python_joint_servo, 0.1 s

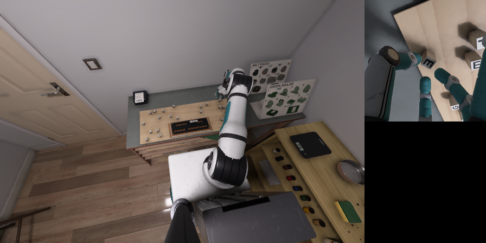R joints 26 74 53 0 53 -133, 688 -309 881, 0 0 -100, -30 95 0, 29, tips 0 -23 146, 113 -37 129, 13 18 147, -13 18 146, -112 -37 130. Torso joints 818. Base. Head -10 60. Camera 10 173 1748, 49 -9 -87, -17 -98 0
arm.servo_j([0.457, 1.288, 0.926, -0.002, 0.922, -2.328])
arm.gripper.move(0.029)
arm.move_thumb(0.000, -0.023, 0.146)
arm.move_index(0.113, -0.037, 0.129)
arm.move_middle(0.013, 0.018, 0.147)
arm.move_ring(-0.013, 0.018, 0.146)
arm.move_little(-0.112, -0.037, 0.130)
torso.move(0.818)
base.move(0.000, 0.000, 0.000)
head.move(-0.175, 1.046)

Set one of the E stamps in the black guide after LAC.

arm.servo_j([0.457, 1.297, 0.924, -0.002, 0.916, -2.328])
arm.move_index(0.112, -0.036, 0.130)
arm.move_ring(-0.012, 0.018, 0.147)
arm.move_little(-0.112, -0.036, 0.130)
head.move(-0.177, 1.046)
